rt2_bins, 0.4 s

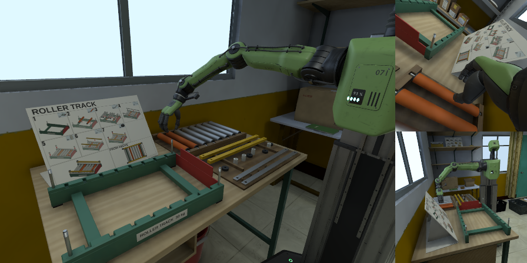R 412 -637 110, -2 -1 -100, 97 24 -2, 42, tips 15 19 124, 21 75 125, 4 75 125, -12 76 122. Base. Camera 768 260 445, -46 -82 -34, -88 48 4

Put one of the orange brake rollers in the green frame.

0 122 124 124 128 128 126 145 128 128 128 128 128 128 128 128 128 128 128 128 128 128 128
